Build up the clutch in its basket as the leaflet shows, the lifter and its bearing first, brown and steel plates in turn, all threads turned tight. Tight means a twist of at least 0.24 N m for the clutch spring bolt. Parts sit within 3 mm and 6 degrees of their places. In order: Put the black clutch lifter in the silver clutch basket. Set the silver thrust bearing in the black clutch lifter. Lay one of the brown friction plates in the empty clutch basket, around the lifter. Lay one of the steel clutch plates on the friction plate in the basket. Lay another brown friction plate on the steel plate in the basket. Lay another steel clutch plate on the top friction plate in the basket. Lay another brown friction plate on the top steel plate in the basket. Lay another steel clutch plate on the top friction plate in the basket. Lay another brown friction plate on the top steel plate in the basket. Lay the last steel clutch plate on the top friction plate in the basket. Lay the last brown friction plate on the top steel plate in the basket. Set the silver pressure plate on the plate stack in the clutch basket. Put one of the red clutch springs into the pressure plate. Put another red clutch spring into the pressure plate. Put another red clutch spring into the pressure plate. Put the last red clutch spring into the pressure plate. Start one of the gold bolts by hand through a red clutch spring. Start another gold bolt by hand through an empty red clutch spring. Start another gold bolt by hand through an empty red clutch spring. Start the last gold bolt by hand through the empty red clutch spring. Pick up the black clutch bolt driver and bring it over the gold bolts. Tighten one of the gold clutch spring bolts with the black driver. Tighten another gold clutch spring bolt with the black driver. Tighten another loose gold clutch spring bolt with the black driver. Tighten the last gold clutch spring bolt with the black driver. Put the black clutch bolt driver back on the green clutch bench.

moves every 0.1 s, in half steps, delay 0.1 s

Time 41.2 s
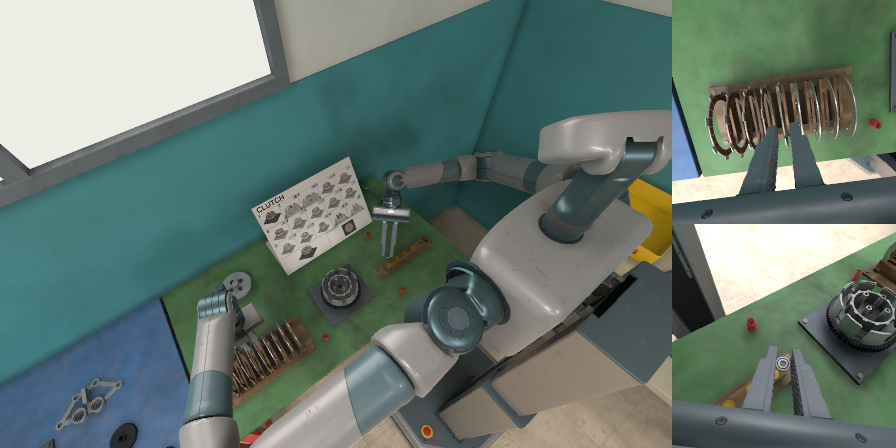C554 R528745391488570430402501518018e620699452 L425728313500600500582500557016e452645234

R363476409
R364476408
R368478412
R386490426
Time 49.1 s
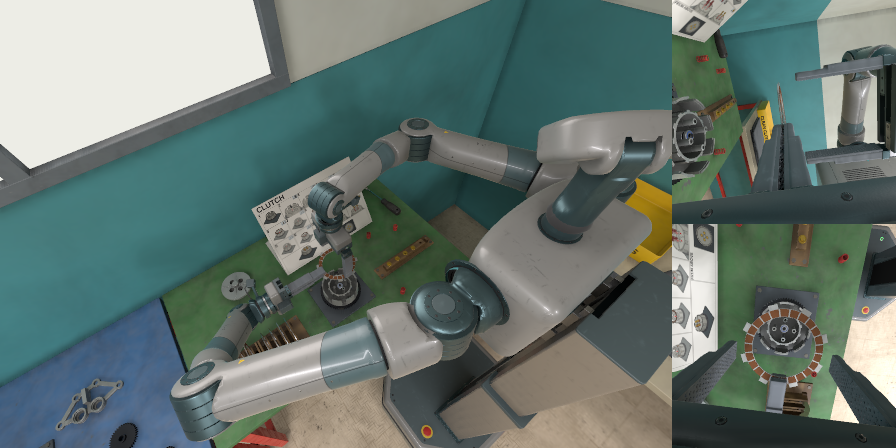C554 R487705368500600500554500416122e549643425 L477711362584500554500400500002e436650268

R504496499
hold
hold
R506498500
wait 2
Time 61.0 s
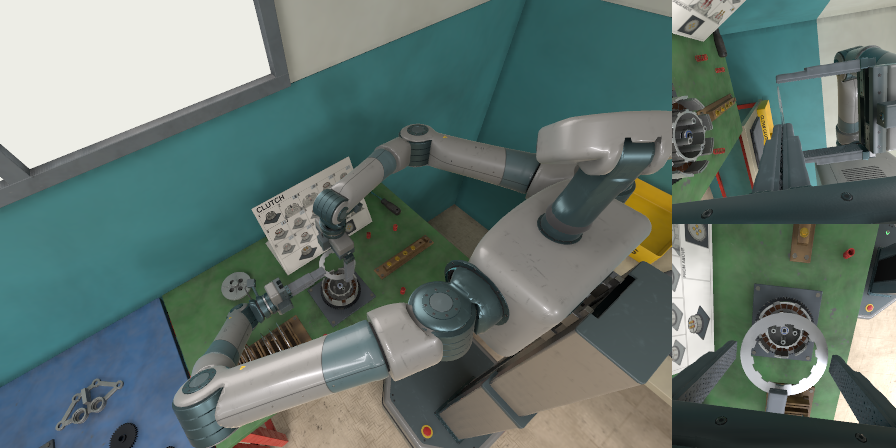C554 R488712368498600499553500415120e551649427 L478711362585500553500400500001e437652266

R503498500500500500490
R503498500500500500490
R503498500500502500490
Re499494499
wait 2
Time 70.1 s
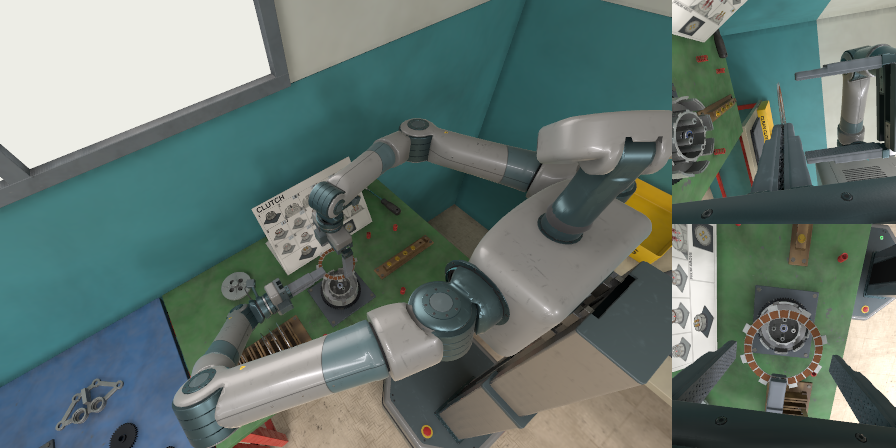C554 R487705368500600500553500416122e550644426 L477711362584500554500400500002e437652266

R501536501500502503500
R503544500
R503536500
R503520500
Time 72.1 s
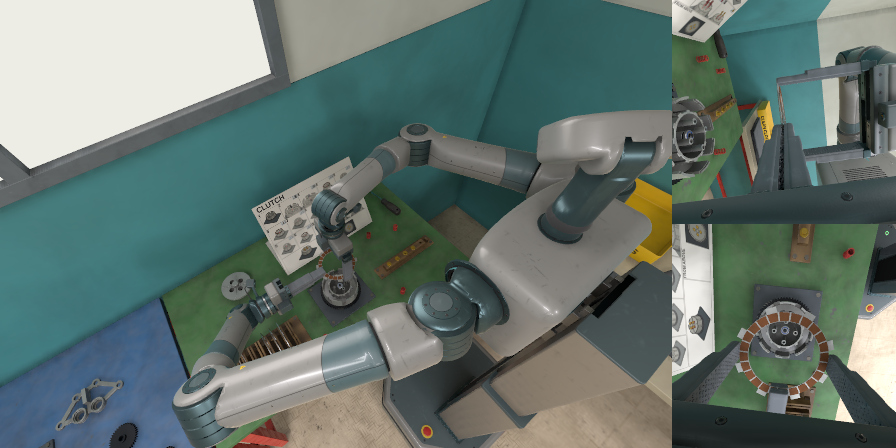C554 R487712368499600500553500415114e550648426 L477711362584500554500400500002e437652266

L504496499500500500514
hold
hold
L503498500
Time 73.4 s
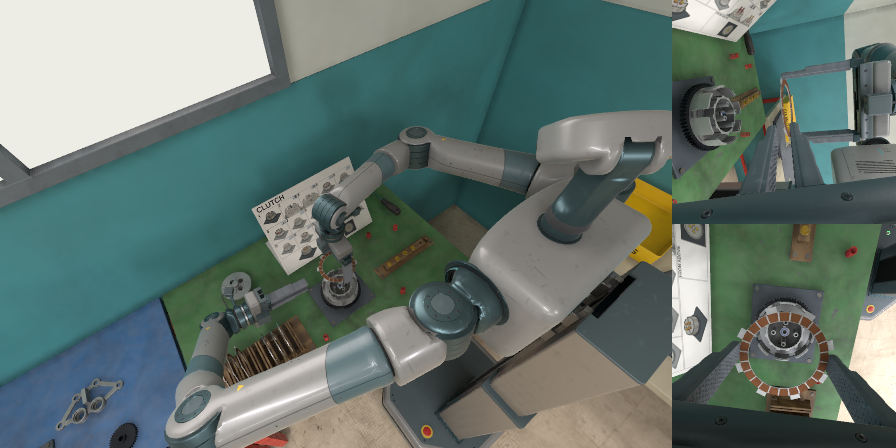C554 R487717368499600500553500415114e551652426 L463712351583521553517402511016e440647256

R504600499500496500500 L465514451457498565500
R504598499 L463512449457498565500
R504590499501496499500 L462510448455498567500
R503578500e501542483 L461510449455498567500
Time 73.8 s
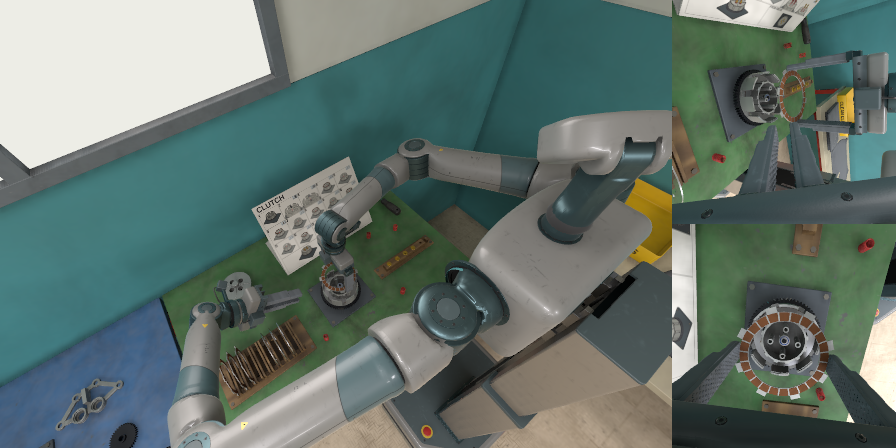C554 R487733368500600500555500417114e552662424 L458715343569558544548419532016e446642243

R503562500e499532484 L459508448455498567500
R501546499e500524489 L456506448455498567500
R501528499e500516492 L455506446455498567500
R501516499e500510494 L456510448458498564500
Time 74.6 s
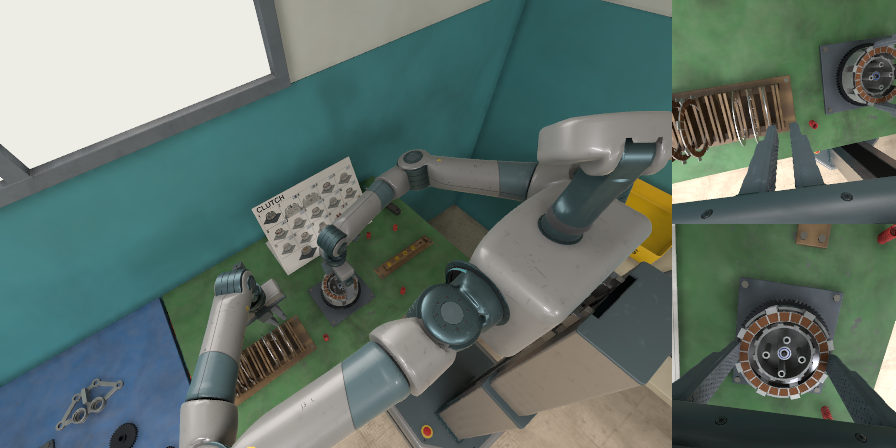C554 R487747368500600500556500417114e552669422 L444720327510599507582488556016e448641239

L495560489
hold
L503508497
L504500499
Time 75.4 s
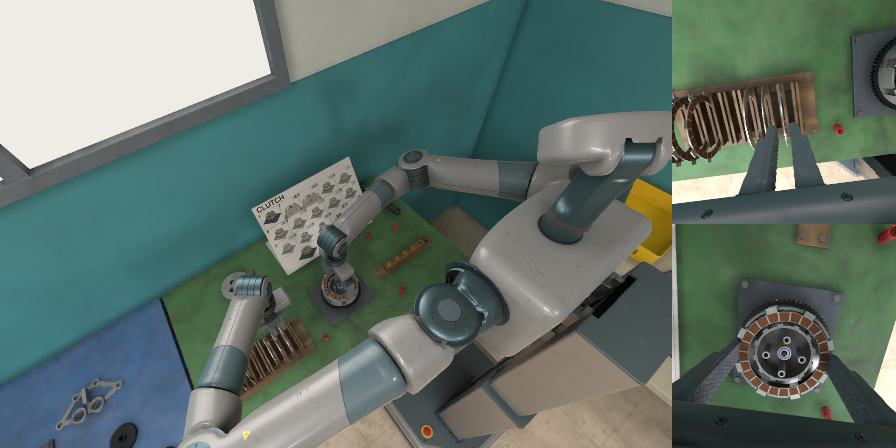C554 R487747368500600500556500417122e552669422 L442731325500600500582500557016e447642242

R504498499500500500500 L503546500
L503550497
L501540499
L503528497
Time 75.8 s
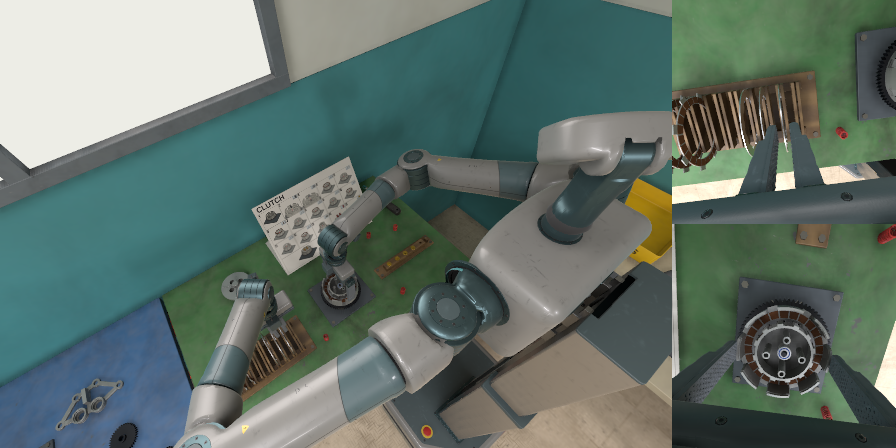C554 R487747368500600500556500417122e552669422 L442737325500600500582500557016e446643244

hold
L503504500
hold
hold
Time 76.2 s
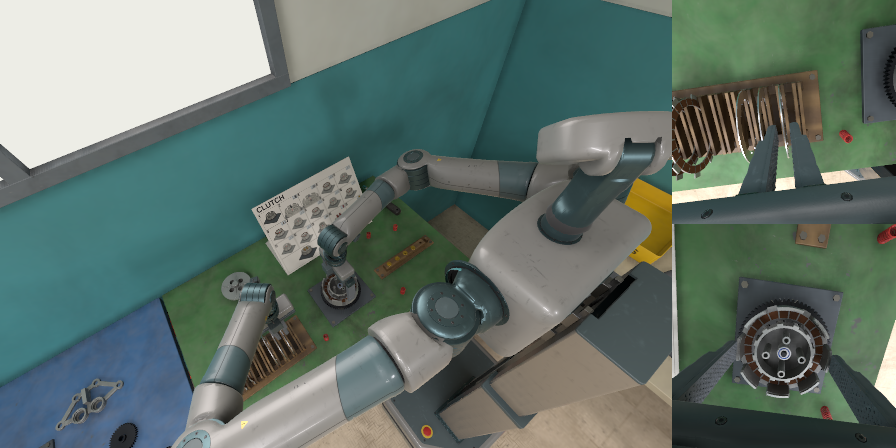C554 R487747368500600500556500417122e552669422 L442741324500600500582500557016e445643245

L503498500500500500484
hold
hold
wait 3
R503456500 L503446500
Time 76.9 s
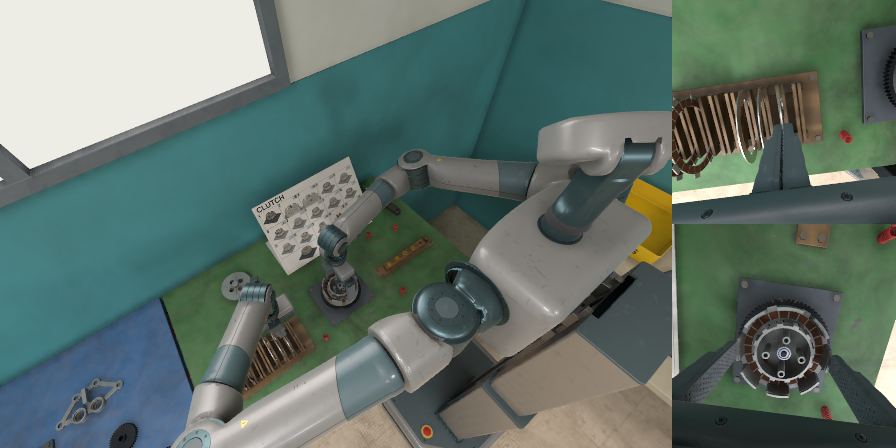C554 R487747368500600500556500417122e552669422 L442741325500600500582500557001e445643245

R503418500 L503394500
R503390500500502500500 L503348500
R504388499 L507336499
R504394499500502500500e490436507 L514354506504502493500
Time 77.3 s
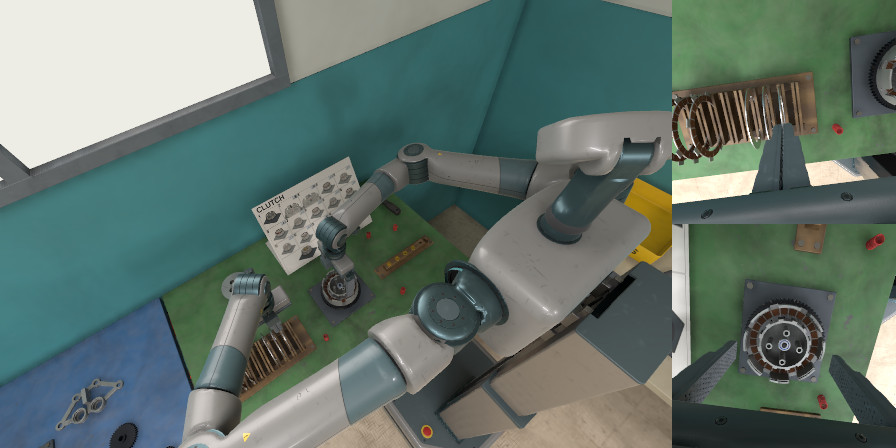C554 R487736368500600500556500417122e552664424 L442725325500600500582500557001e447642242

R503396500500502500500 L522382518512502483500
R501398501500502500500 L534422534521502470500
R501398501 L545454545528502457500
R503398500500502500500 L556480554536502447500
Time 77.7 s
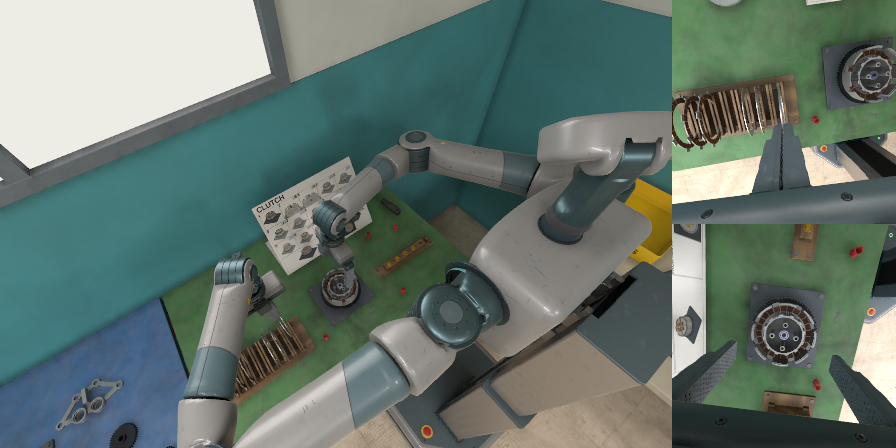C554 R487719368500600500555500416122e550654425 L446708328510599507582488556001e449640239

R504402499500502500500 L562498563540502440500
R504428499 L566508567543502438500
R504458499500502500500 L567510569544500436500
L567512569544500436500
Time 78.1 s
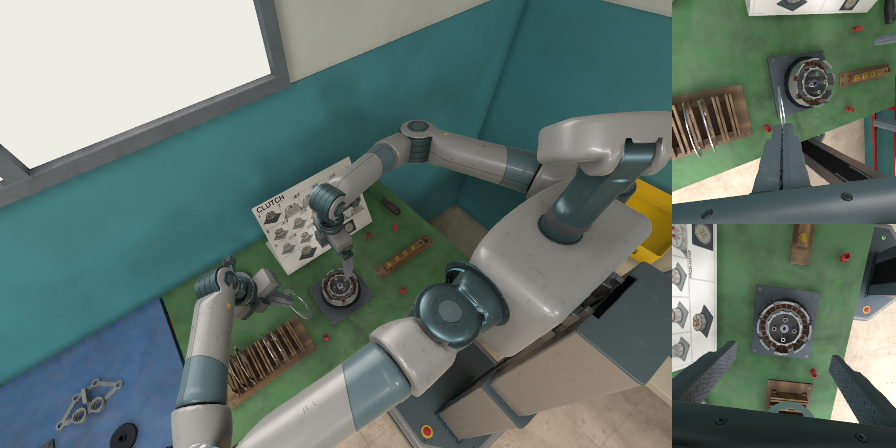C554 R487705368500600500554500416122e550645426 L455708337542587526572451548001e449641238

L564510569544500436500
L563510567546500435500e470510547
Re496498498 L562508566546500435500e463510565
L560508564546500435500e455514581
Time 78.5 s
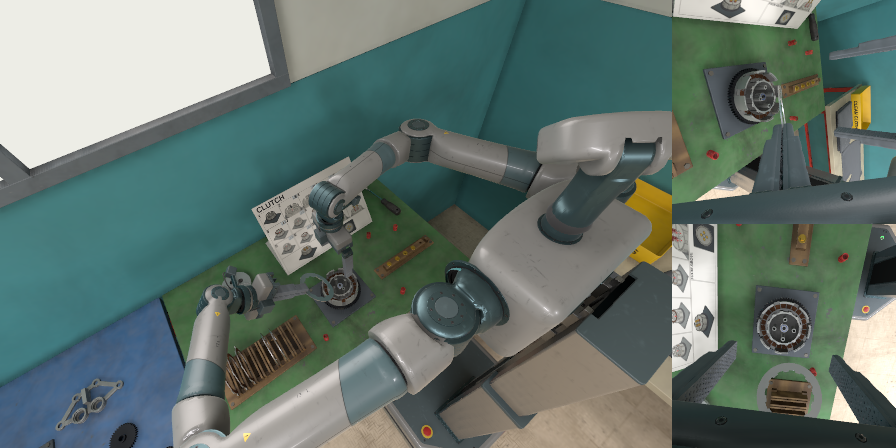C554 R487704368500600500554500416122e550644426 L466709348569558543549419532001e447642242

L556506563544500436500
L553504563544500436500
L548502560542500439500
L535500544533498456500
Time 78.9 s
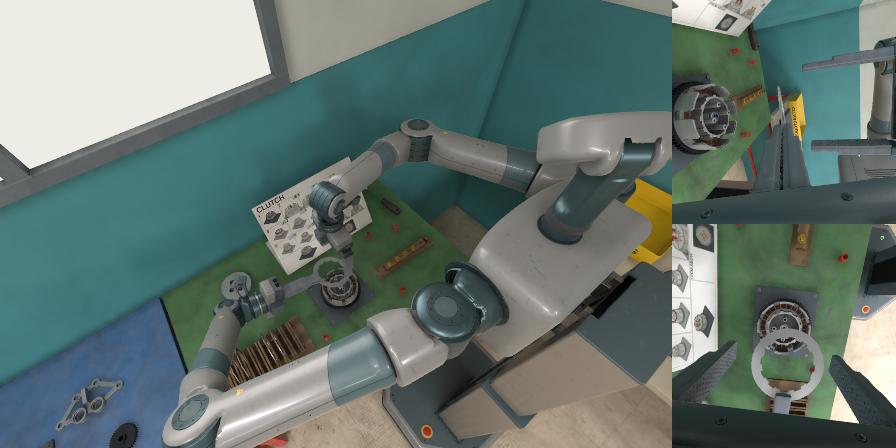C554 R487704368500600500554500416122e550644426 L474711358584519552516402511001e440645256

hold
hold
L506496500
hold
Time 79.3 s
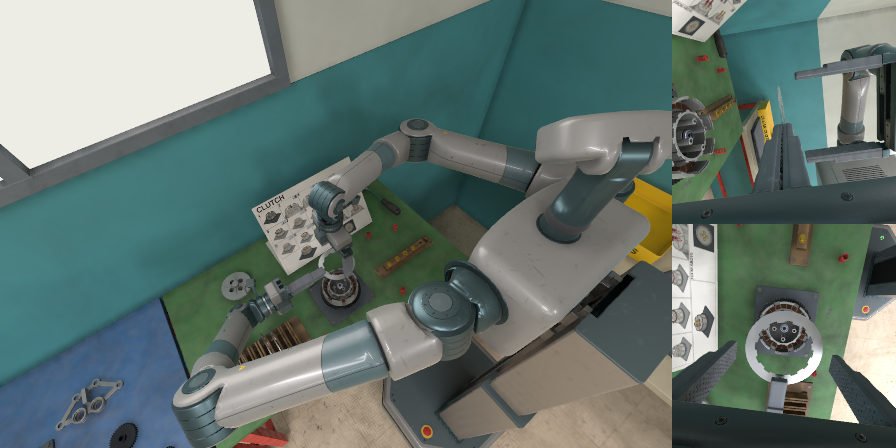C554 R487704368500600500554500416122e550644426 L477711362584500554500400500001e437652266

hold
R501518501
R503536500499502501500
R504542499
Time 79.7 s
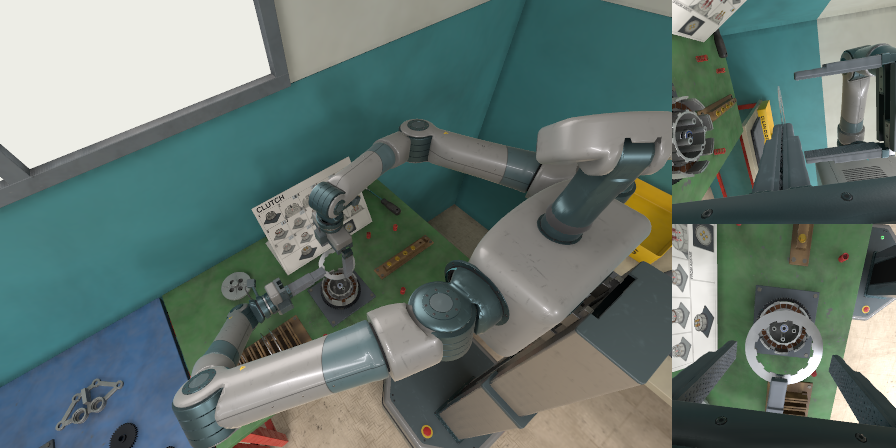C554 R487706368500600500554500416122e550644426 L478711362584500554500400500001e437652266

R504536499
hold
R503510500
hold
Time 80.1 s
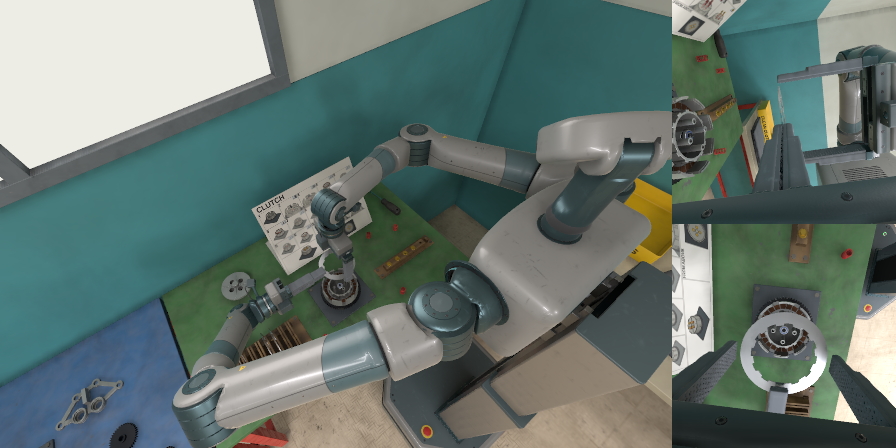C554 R487711368499600499553500415122e550648426 L478711362584500554501400500001e437652266

hold
hold
R504498499499500501460
R504498499499500501460
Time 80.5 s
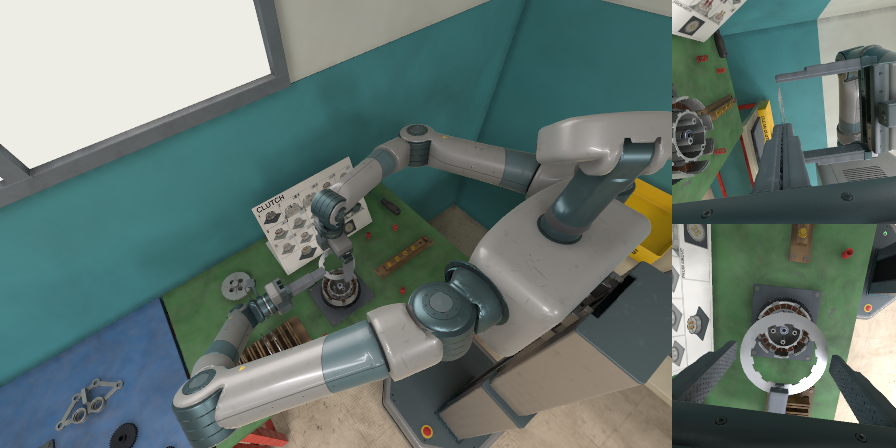C554 R487712368499600499553500415121e550649426 L478711362584500554501400500001e437652266

R503498500499500501460
R503498500500500500490
R503496500500500500490
R503498500500500500490
hold
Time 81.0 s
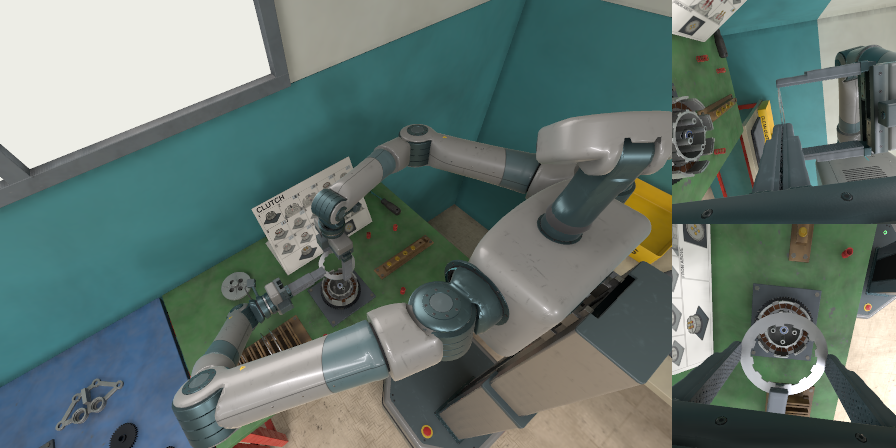C554 R487712368499600499553499415109e551649426 L478711362584500554501400500001e437652266

hold
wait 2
L503498500500500500515
hold
hold
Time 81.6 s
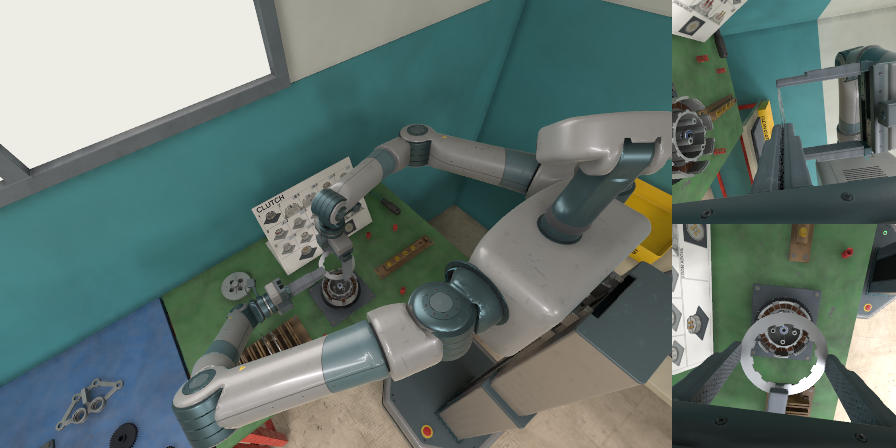C554 R487712368499600499553499415109e551649426 L478711362584500554501400500015e437652266

hold
R504496499 L489496488
L463496472
L438498454497500503500
L424500442494500508500
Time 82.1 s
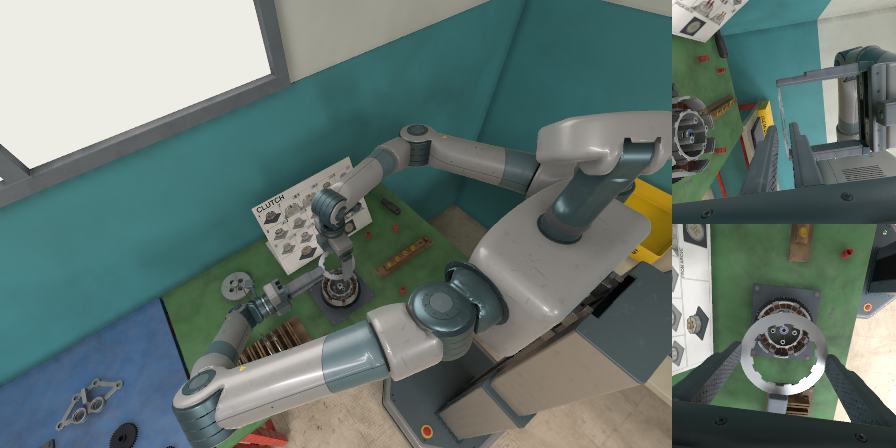C554 R487712368499600499553499415109e551649426 L476711361584500554500400500015e437652265

R501516499500502500500 L420504435487500521500
R501546499500510500500 L422506428476500536500
R503576500501516499500 L422508423466500551500
R504592499501520499500 L421510418460498560500
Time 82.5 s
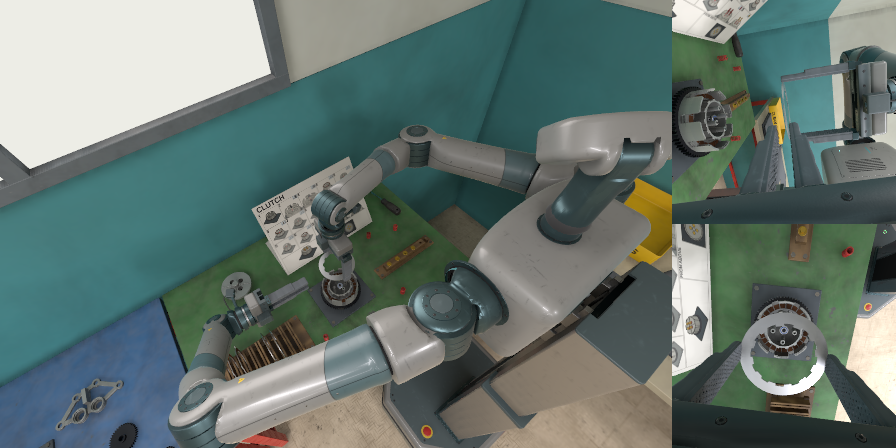C554 R487714368499600499552499414109e551651426 L463712351584511553509401506015e439649259

R504598499501522499500e502554487 L419510417456498564500
R503600500500522500500 L418510415456498564500
R503596500500522500500 L415510415455498567500
R503590500500518500500 L411510414455498567500
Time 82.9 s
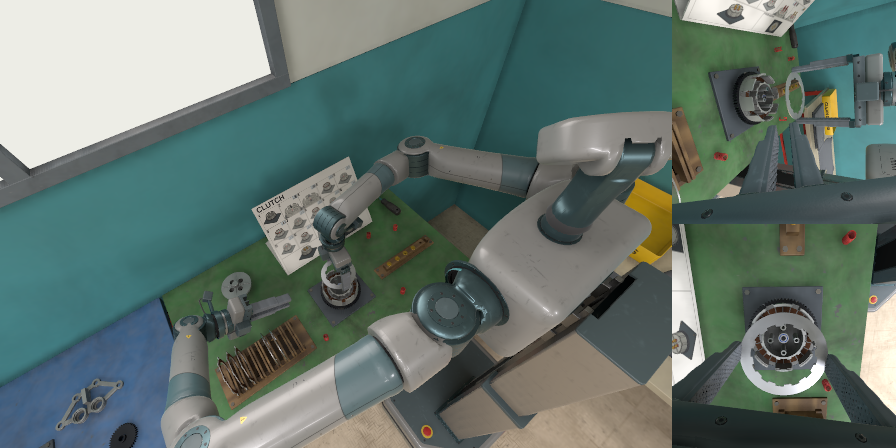C554 R487729368500600499541499409109e551659425 L450714338573549547541413527015e445643244

R503578500500514500500 L409508412455498567500
R503562500 L409504409455498567500
R503546500 L408502408455498567500
R503530500 L408500408454498568500e519504477
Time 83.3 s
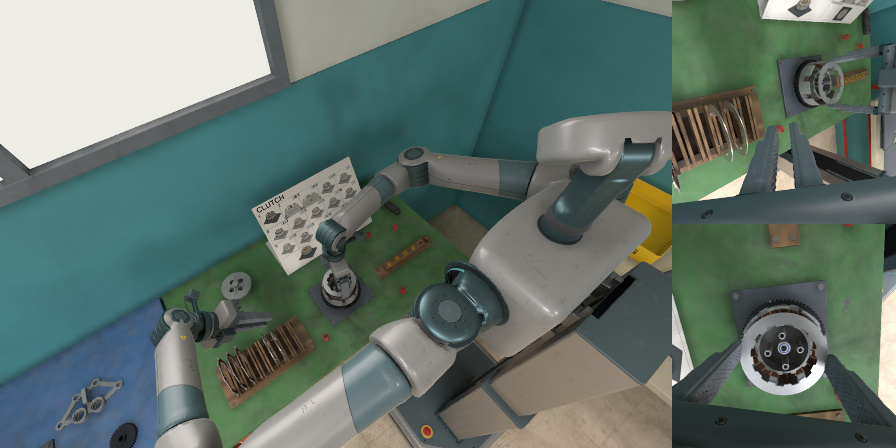C554 R487743368501600499533499406109e552668423 L435715325549581532567441545015e451642235

R504516499 L409502409454498565500e515504483
L415510415458498561500e512508489
R501500499 L430534431464498550500
L452574452475500535500
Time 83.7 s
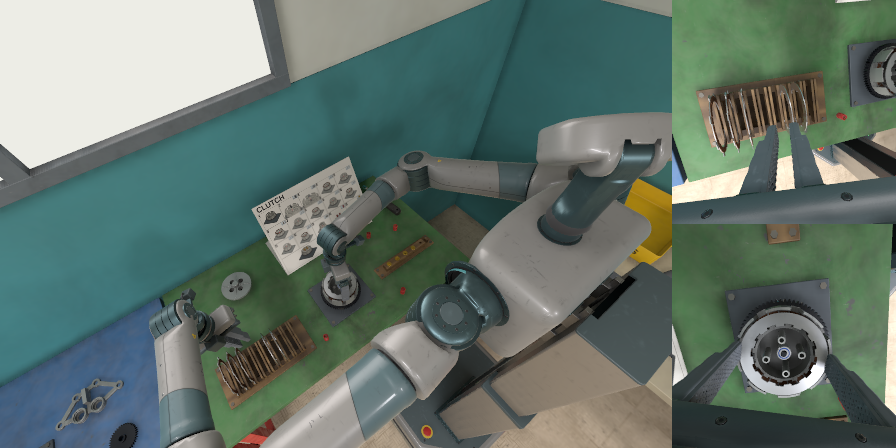C554 R487747368501600499533499406109e553670422 L420716311516598511581480556015e454643231

L474586472484500521500
L489566486
hold
hold
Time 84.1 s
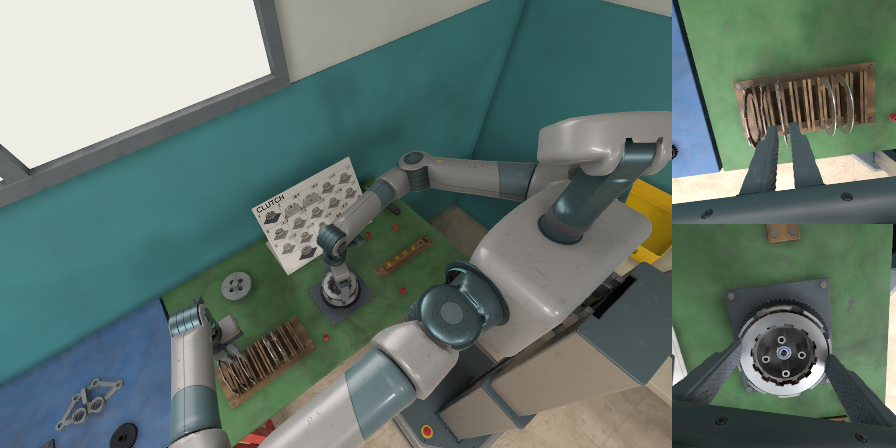C554 R487747368501600499533499406109e552670422 L414728305501600500582499557015e454643232

hold
hold
R503498500500500500513 L504514502
L504532502
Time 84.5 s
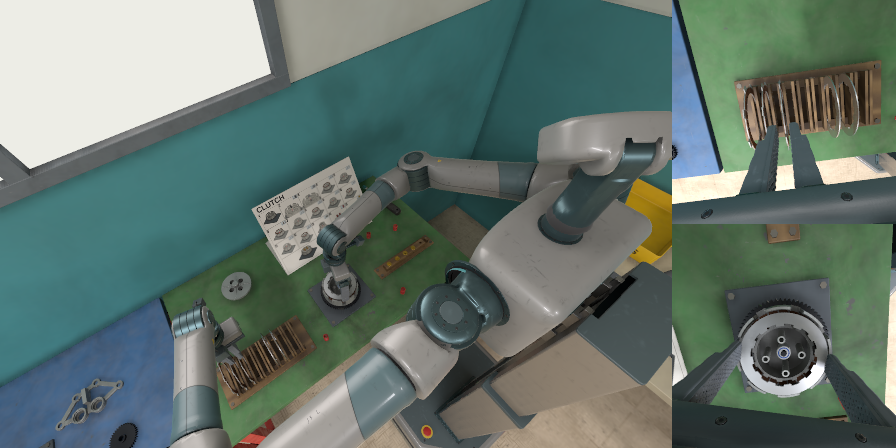C554 R487747368501600499533499406109e552670422 L413729304500600500582500557015e454643232

L504546502
R503498500 L503550500
L503538500
L503526500
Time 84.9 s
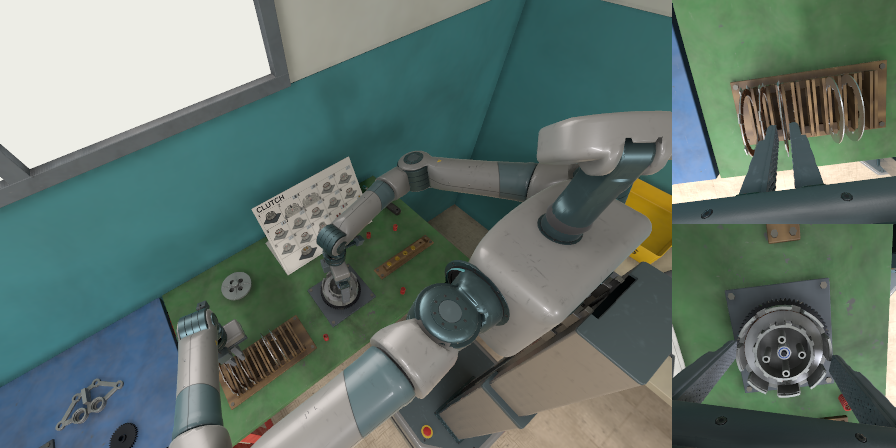C554 R487747368501600499533499406122e552670422 L414735305500600500582500557015e453643233

hold
hold
hold
hold
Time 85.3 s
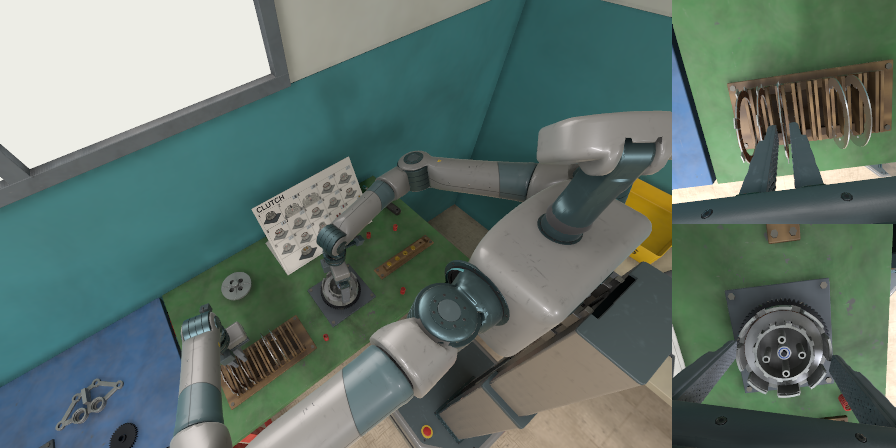C554 R487747368501600499533499406122e552670422 L414739305500600500582500557015e452643234

L503498500500500500484
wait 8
R501498499
hold
hold
hold
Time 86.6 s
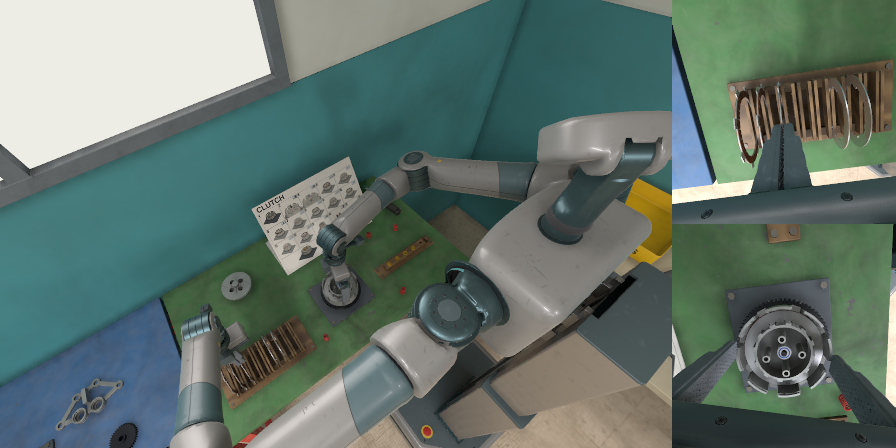C554 R487747368501600499533499406122e552670422 L414739305500600500582500557002e452643234

R504456499501498501500 L503446500
R504418499501496501500 L503394500
R503390500501490501500 L504348499
R504388499500486500500e487430509 L507336499501500499500e515502483
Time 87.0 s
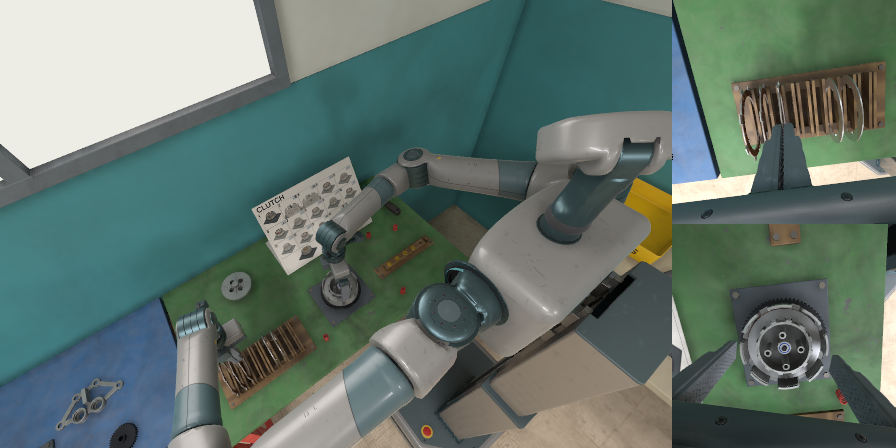C554 R487740368500600500534500406122e552667423 L413730305500600500582500557002e453643233

R506392500500482500500e487430507 L518350508504500493500
R503396500500482500500 L530376524510502485500
R503398500500482500500 L555418547519502471500
R503398500500482500500 L578458569528502457500
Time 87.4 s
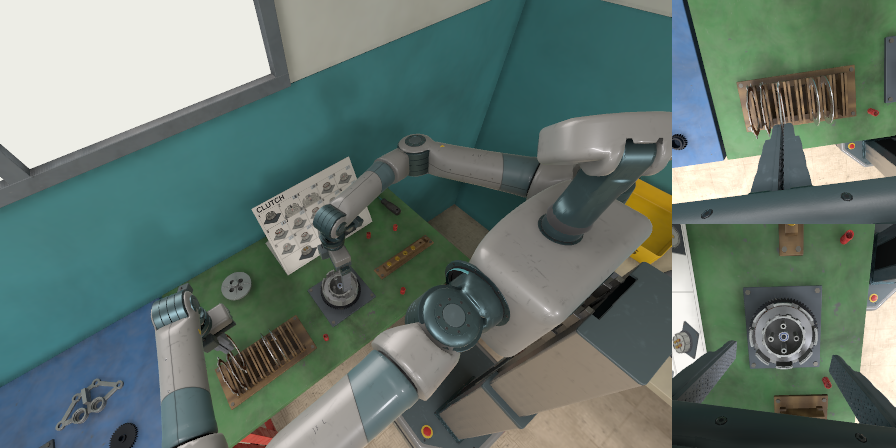C554 R487723368500600500543500410122e551657425 L416707307504600503582495557002e455643230

R503398500500480500500 L598488587537502446500
R504402499500482500500 L610506597542502439500
R504428499500486500500 L616514603544502436500
L617516604546500435500
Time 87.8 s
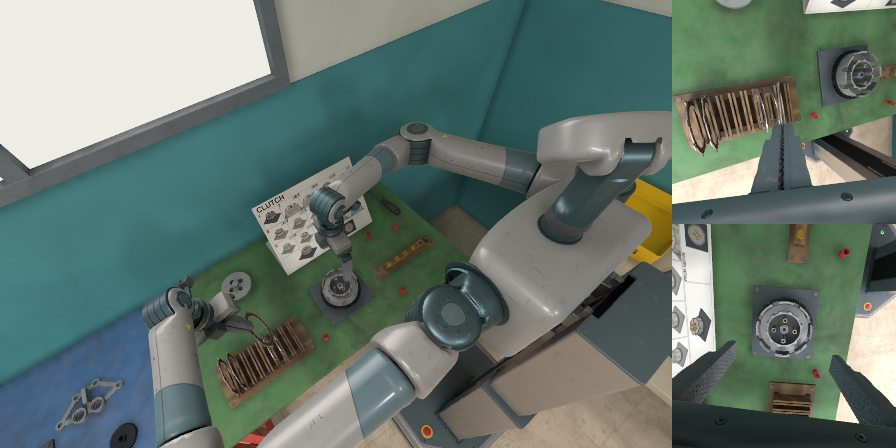C554 R487708368500600500552500414122e550647426 L431705320532592521577461552002e453642232

L616516606546500435500
L616514603545500433500
L614514601545500433500
L613512600545500433500
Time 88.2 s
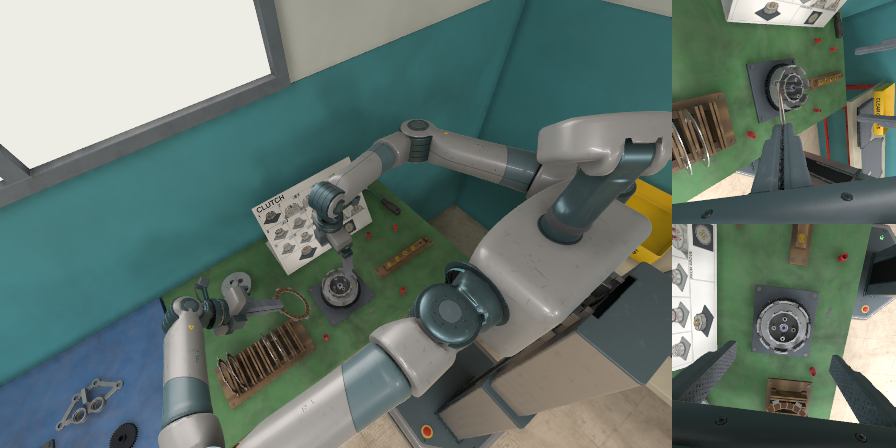C554 R487704368500600500554500416122e550644426 L449708336563567539556426537002e450642237

L610512600546500435500e448514590
L607510600546500435500e446526609
L603510598546498435500e445540626
L596510591542498439500e452558630
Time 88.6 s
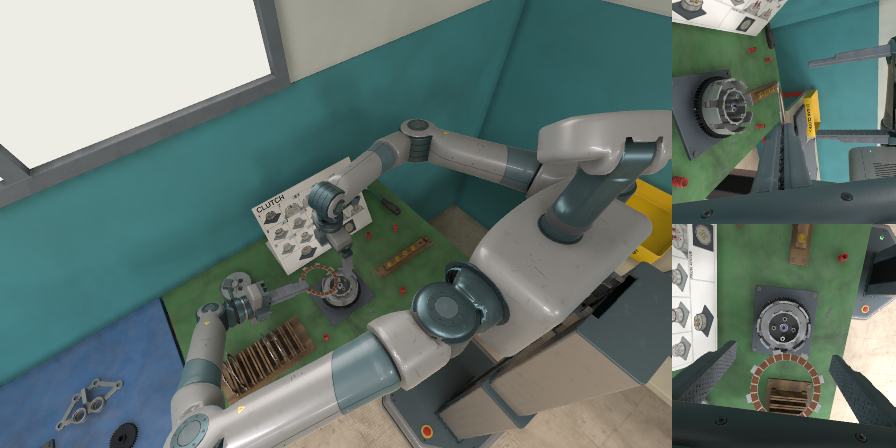C554 R487704368500600500554500416122e550644426 L467710352581529550525404516002e443644249

L570508566530498456500
L541504535518498475500
hold
hold
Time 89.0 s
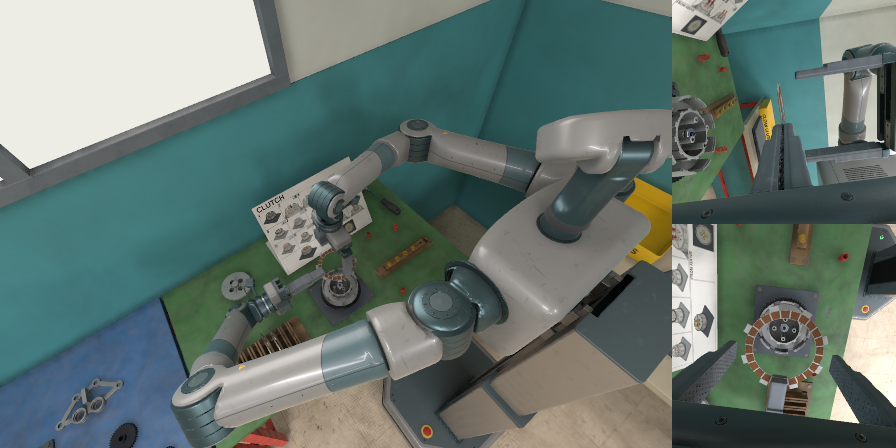C554 R487705368500600499554500416122e550644426 L477711362585501553501400500002e437651266

hold
hold
R504518502501500501500 L503498503
R504536502500502503500
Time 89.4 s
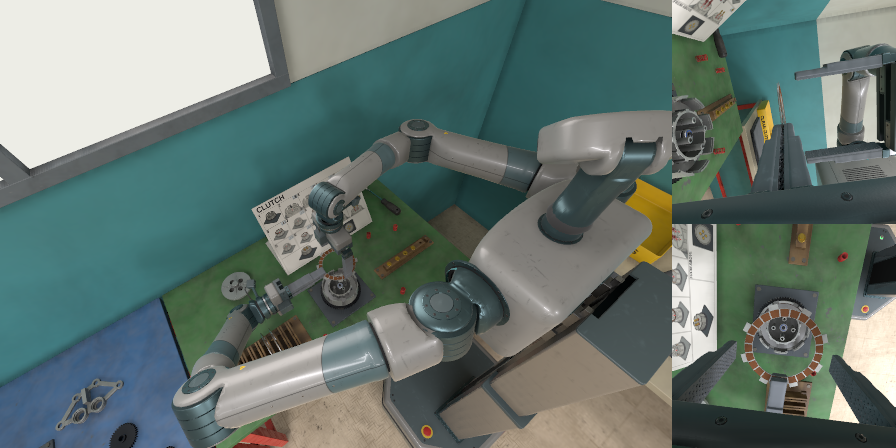C554 R487705368500600500554500416122e550644425 L477711362584500554500400500002e437652266

R506544500
R504536502
R503520500
hold
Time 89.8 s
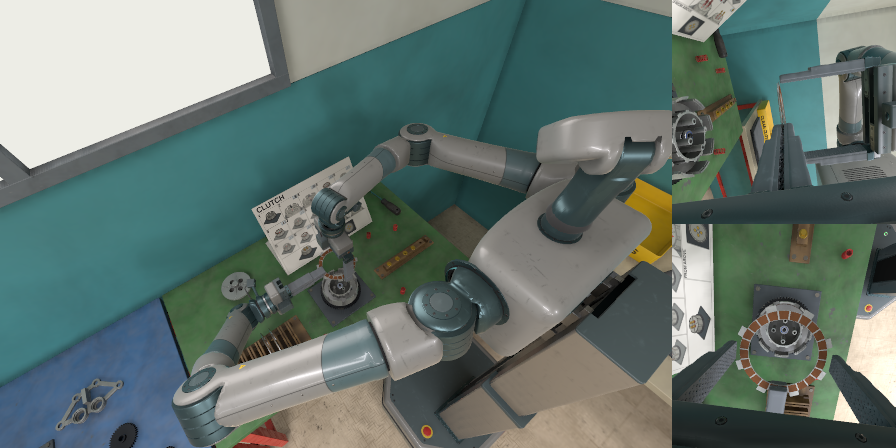C554 R487711368499600500553500415122e550648426 L477711362584500554500400500002e437652266

hold
hold
hold
R503498500501500501460
R503498500501500501460
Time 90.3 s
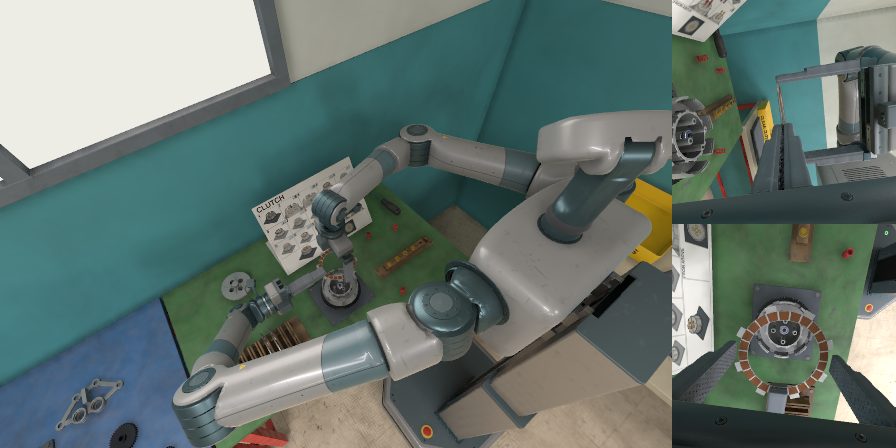C554 R487712368499600500553500415122e550649426 L477711362584500554500400500002e437652266

R504498499500500500490
R504498499500500500490
R504498499500500500490
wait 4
L503498500500500500514
hold
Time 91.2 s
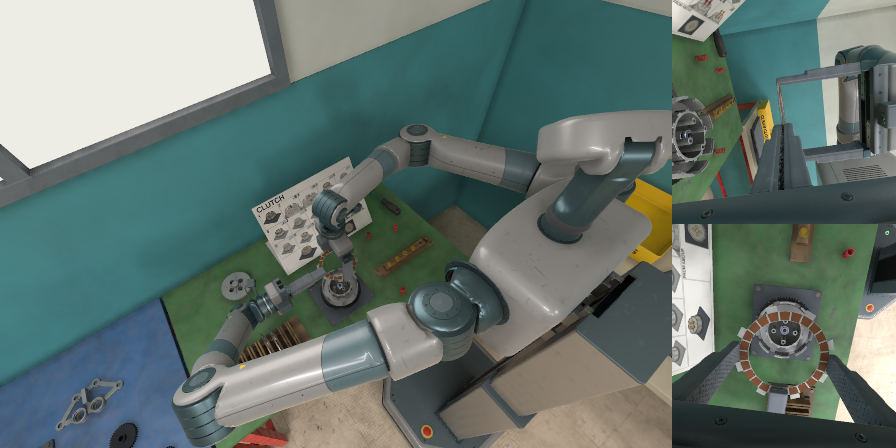C554 R487712368499600500553501415114e550649426 L478711362585500553500400500002e437652267

hold
hold
L489498488
L463498472
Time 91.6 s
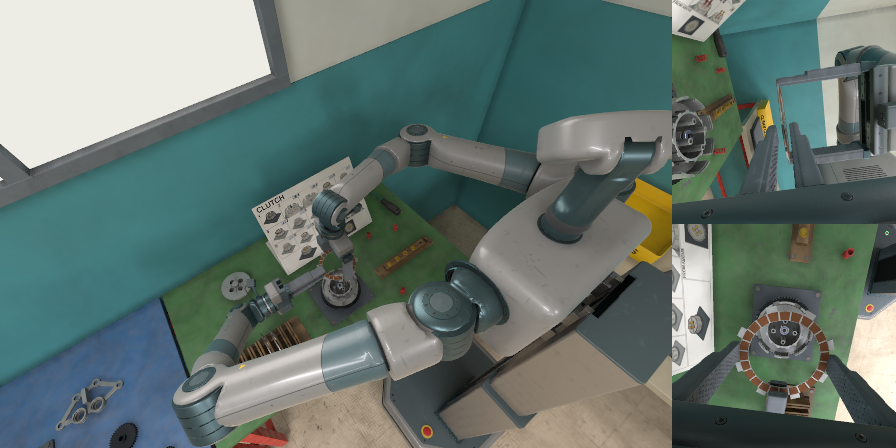C554 R487712368499600500553501415114e550649426 L477711362585500553500400500016e437652267

L439498456496500504500
L431500447491500511500
R503514500 L434504444484498524500
R503544500500498500500 L444508443476498536500
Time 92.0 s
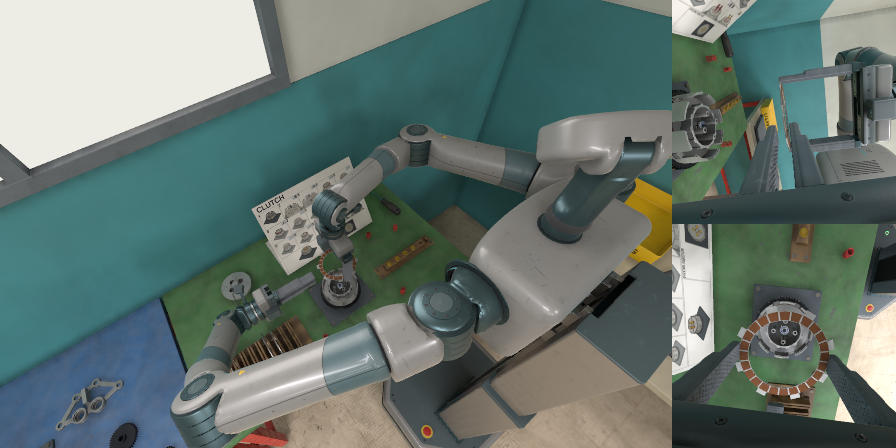C554 R487712368499600500553501415114e550649426 L468711356585504553503400502016e438651264

R503574500500496500500 L451510445467498550500
R501592499 L456512445460500557500
R501600499500496500500 L458514446457500562500
R501600499500496500500e500552486 L456514445457498565500
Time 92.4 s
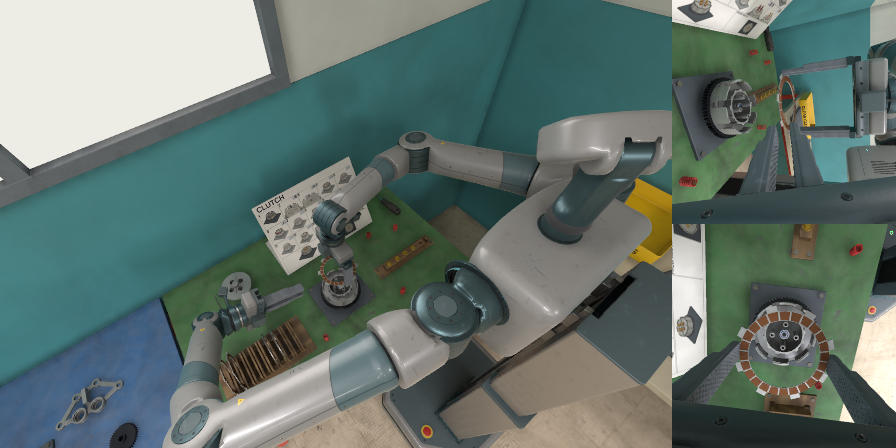C554 R487723368499600500554500416114e551655425 L460713347579534550529406519016e442645252

R501596499501496499500e501550483 L455514443455498567500
R501590499e501546483 L451512442455498567500
R501578499500498500500 L450510440455498567500
R503564500500498500500 L448508439455498567500
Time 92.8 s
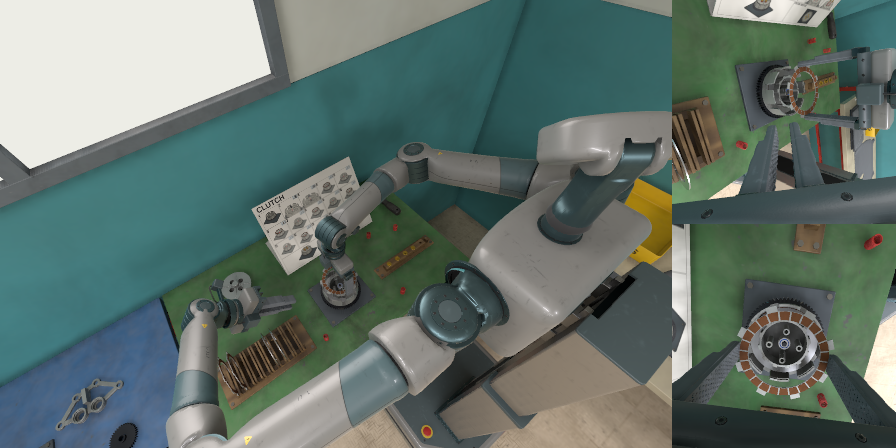C554 R487739368500600500556500417114e551663423 L453716338560570538559429539016e448642240

R503546500 L447506440455498567500
R503530500 L447504440455498567500
R504516499 L447508440457498565500
R503506497 L451516442460498560500
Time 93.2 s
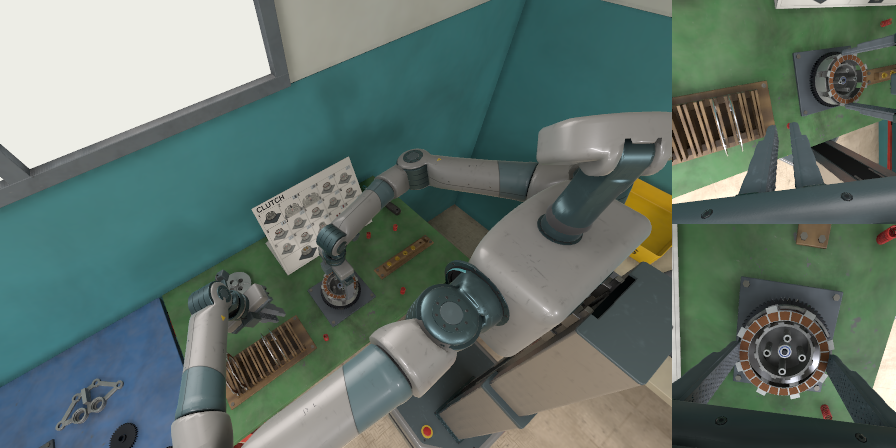C554 R487746368500600500556500417114e552668422 L444717329529594519578465553016e451642236

L459540453467498550500
L471572467476498536500
L484582480485498522500
L495560489
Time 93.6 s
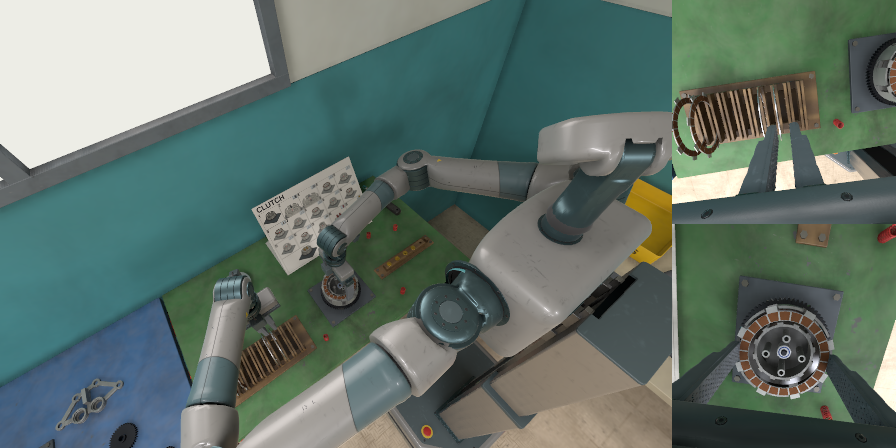C554 R487747368500600500556500417114e552669422 L437725322503600502582496557016e450642237

hold
L503508497
L504500499
hold
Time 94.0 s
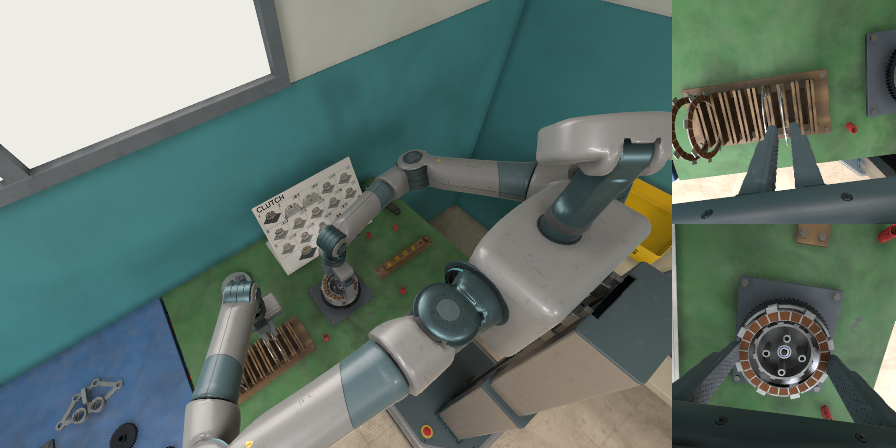C554 R487747368500600500556500417114e552669422 L437730321500600500582500557016e449642239

R503498500500500500510 L503500500
R503498500500500500508 L503516500
R503498500 L503532500
L503546500
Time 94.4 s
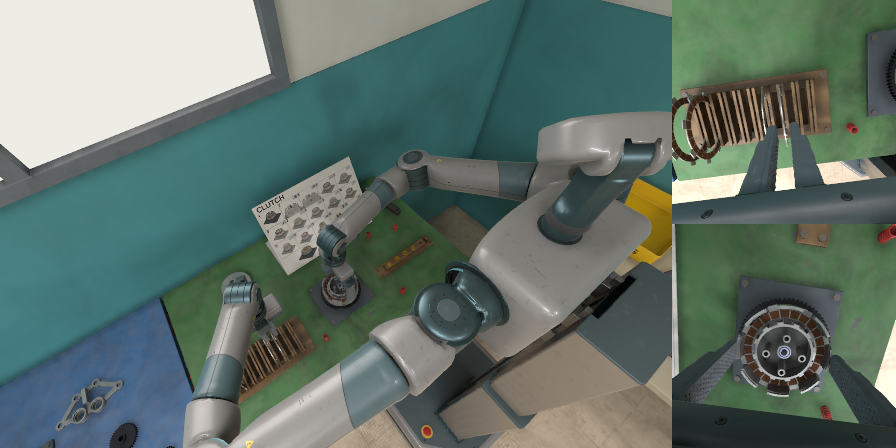C554 R487747368500600500556500417122e552669422 L437732321500600500582500557016e448642239

L503550500
L503540500
L503528500
L501512499
